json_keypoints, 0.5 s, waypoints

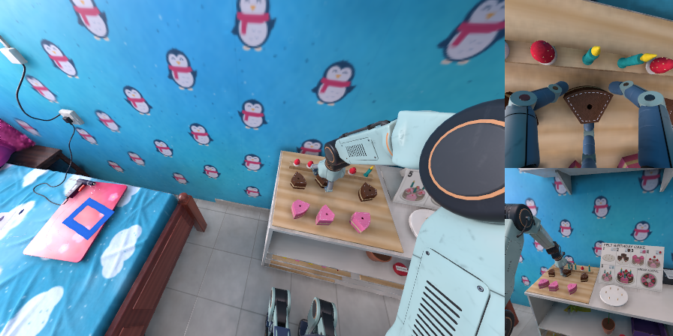R 540 12 43, 33 -15 -93, -41 -91 0, 69, tips 0 -43 146, 37 21 146, -37 21 146. Base. Camera 58 226 615, 63 14 -77, 21 -98 0
{"arm": {"points": [500.4, 29.9, 154.8, 558.1, 52.8, 42.9, 521.7, -28.5, 42.9], "thumb": [0.0, -43.1, 146.4], "index": [36.6, 21.2, 146.4], "middle": [-36.6, 21.2, 146.4]}, "base": [0.0, 0.0, 0.000]}

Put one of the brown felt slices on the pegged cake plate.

{"arm": {"points": [500.3, 29.8, 149.8, 556.2, 48.5, 37.9, 523.6, -24.2, 37.8], "thumb": [0.0, -37.1, 147.1], "index": [31.9, 18.4, 147.0], "middle": [-33.1, 19.2, 146.6]}, "base": [0.0, 0.2, 0.000]}
